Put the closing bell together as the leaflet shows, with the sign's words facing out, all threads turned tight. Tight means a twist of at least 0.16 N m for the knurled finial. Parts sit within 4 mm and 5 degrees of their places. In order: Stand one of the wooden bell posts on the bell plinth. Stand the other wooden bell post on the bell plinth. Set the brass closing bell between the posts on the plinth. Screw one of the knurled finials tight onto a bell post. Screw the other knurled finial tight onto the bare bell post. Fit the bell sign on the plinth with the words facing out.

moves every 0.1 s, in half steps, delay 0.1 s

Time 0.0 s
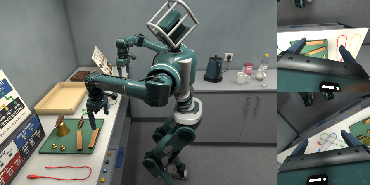C529 R472625536500600500467500405110e498581606 L449634428500600501467500406110e513576390

hold
R500494500 L500494500
R500484500e500484500 L500484500e500484500
R500474500e500472500 L500474500e500470500
R500474500e500472500 L500474500e500470500
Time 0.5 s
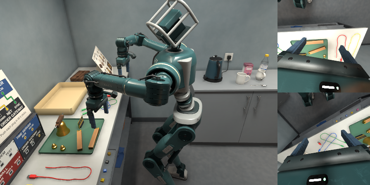C529 R472621536500600500467500405110e498578606 L449631428500600501467500406110e513573390

R500486500e500486500 L500486500e500484500
hold
hold
hold
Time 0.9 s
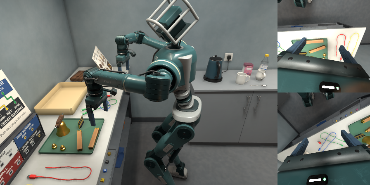C529 R472620536500600500467500405110e498576606 L449629428500600501467500406110e513571390

R500500500
L500500500
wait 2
B500499503
B501497513
B503494528
B506491543
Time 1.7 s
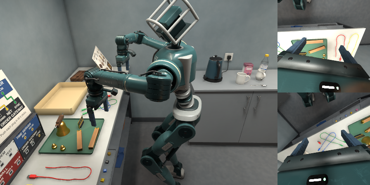C529 R471620535500600500470500405110e494576605 L451629426500600501470500405110e518571389

B507488555
B508487563
B508486567
B508486566
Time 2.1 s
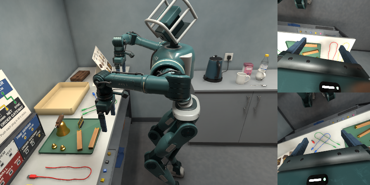C529 R467620525500600500487500401110e476576598 L466629415500600500487500401110e540571391

B508488560
B507490549
B504492536
B502496521
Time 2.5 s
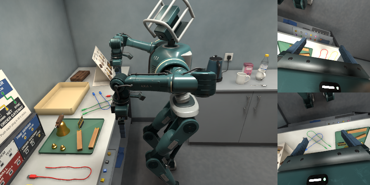C529 R465620516500600500504500400110e463576589 L482629407499600501504501400110e558571395

B501498510
B500497513
B500493529
B501489546
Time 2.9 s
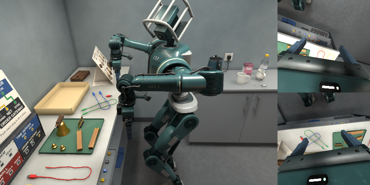C529 R465620513500600500509500400110e459576586 L488629405500600500509500400110e565571397

B502486558
B503484565
B503483567
B502484565
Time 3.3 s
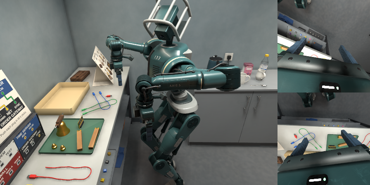C529 R467620504500600500527500404110e447576574 L509629402499600500527500404110e587571409

B502486559
B501488549
B501492534
B500496517
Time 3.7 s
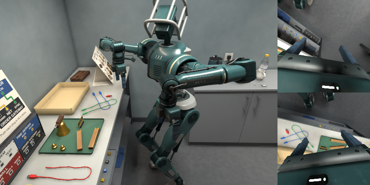C529 R470620496500600500543500410110e440576563 L529629402499600500542501409110e603571420

B500498509
B499496516
B498493532
B497489548
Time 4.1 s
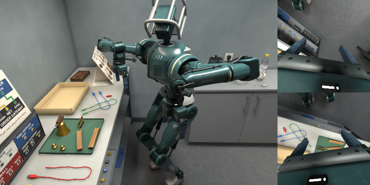C529 R472620493500600500547500412110e438576558 L535629403500600500547500412110e609571426

B496486559
B496484566
B496484568
B496485565
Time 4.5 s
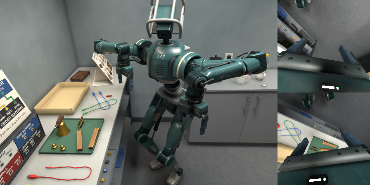C529 R480620486500600500563500422110e435576543 L559629409499600500562500422110e628571446

B496487557
B497489547
B498493532
B499497516
